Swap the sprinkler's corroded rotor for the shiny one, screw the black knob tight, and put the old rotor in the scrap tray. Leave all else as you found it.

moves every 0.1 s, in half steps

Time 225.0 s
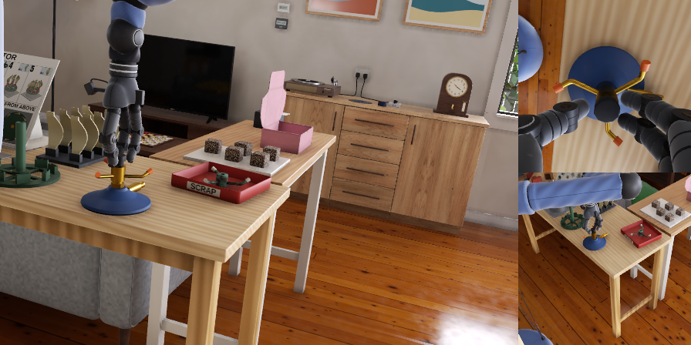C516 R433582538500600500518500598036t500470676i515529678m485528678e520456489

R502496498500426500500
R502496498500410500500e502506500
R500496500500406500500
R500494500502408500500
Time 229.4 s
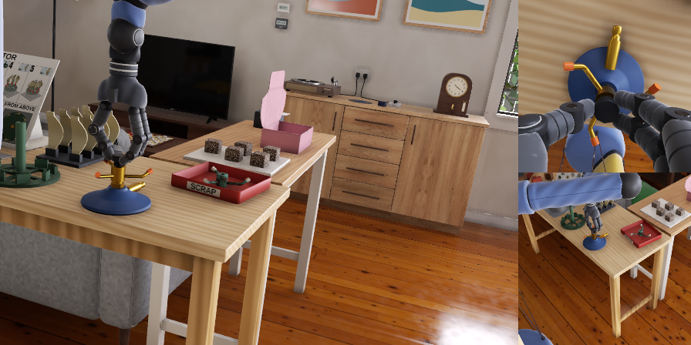C516 R432581538500600500598500479021t500477676i515520677m485521678e520456490

R500496500500594500500
R500496500500594500500
R502498500500594500500
R502498500500592500500
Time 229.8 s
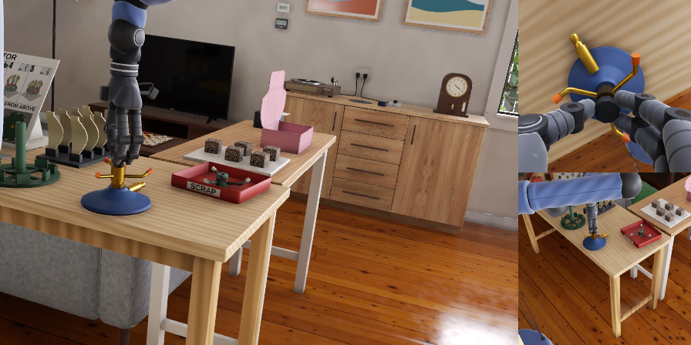C516 R433581539499600500551500414021t500478676i515521677m485521678e520455490

R502496500500592500500
R502496498500590500500
R502498498500592500500e504506497
R502498498500594500500
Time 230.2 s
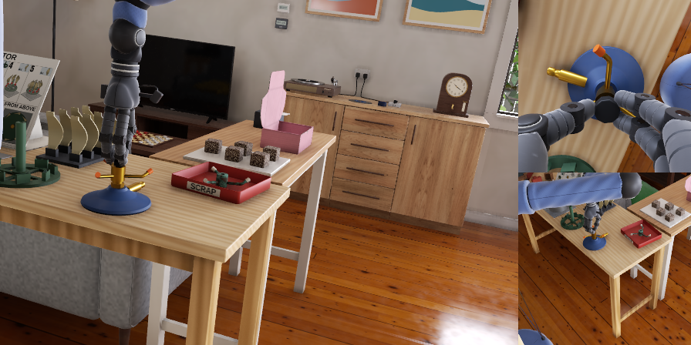C516 R433582539499600500484500401021t500478676i515521677m485521678e520456489

R502496498500594500500
R502498498500594500500
R502498498500592500500
R501496496500594500500
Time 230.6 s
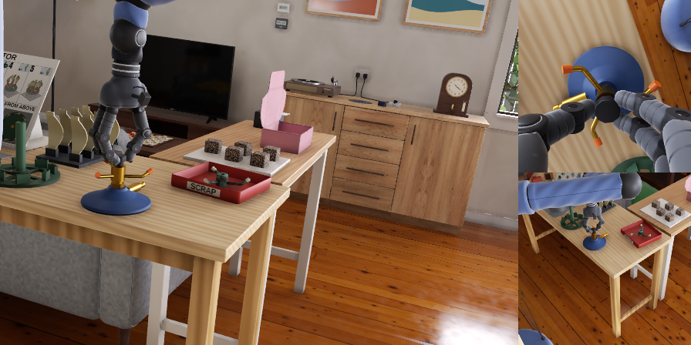C516 R434582539499600500428500430021t500478676i515521677m485522678e520455489

R499498496500594500500
R499498496500592500500e500506500
R499496496498592500500
R500496498498592500500
